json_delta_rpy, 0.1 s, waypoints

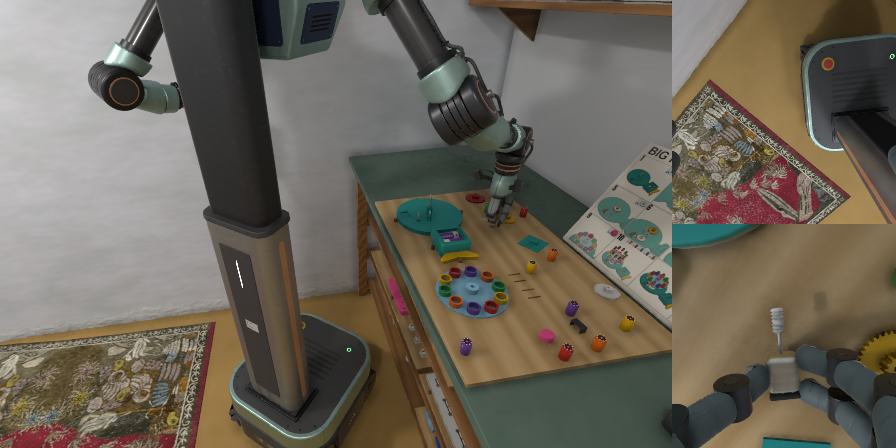R 335 -501 48, 1 -1 -100, 98 -18 1, 14, tips 0 -16 144, 12 15 146, -12 16 146. L 159 281 110, 0 0 -100, -17 -99 0, 126, tips 0 75 145, 12 -74 147, -12 -74 147. Base. Camera -622 -605 608, 70 47 -54, 53 -84 -4

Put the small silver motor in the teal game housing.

{"right": {"position": {"x": -5.2, "y": 18.8, "z": 13.3}, "rotation": {"roll": 0.1, "pitch": 0.0, "yaw": 10.1}, "grip": 0.00, "thumb": {"thumb_x": 0.0, "thumb_y": 16.8, "thumb_z": -7.7}, "index": {"index_x": 0.0, "index_y": -14.9, "index_z": -5.9}, "middle": {"middle_x": 0.0, "middle_y": -13.0, "middle_z": -4.8}}, "left": {"position": {"x": 0.0, "y": -0.1, "z": 0.0}}, "base": {"forward": 0.7, "left": -0.1, "turn_left": 0.0}}
